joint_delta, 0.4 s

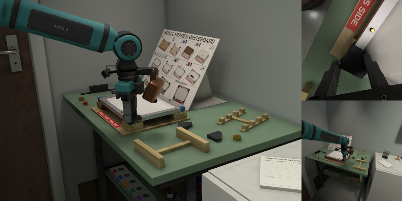R joints 20 -2 113 0 69 31, 582 -186 855, 0 0 -100, 78 63 0, 42. Base. Camera 58 -1116 1258, 52 80 -32, 83 -56 -5

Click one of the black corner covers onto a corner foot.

R501499501500500500515
